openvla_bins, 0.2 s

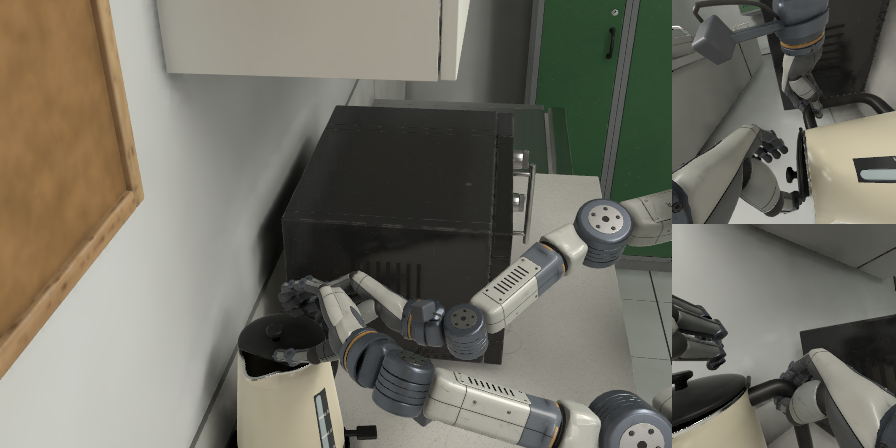R -28 137 1205, -88 42 23, -29 -85 44, 1, tips 15 40 123, 21 57 123, 4 55 124, -13 56 121, -27 57 109. L -60 141 1077, -84 19 51, -20 77 -61, 56, tips 14 -11 125, 21 -82 125, 4 -82 125, -13 -83 122, -27 -85 109. Camera 915, -4 -86 -51

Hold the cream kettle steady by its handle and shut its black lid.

128 128 128 128 128 128 0 128 128 128 128 128 128 128 128 128 128 128 128 128 128 128 128 133 131 128 128 128 147 128 128 128 128 128 128 128 128 128 128 128 128 128 128 128
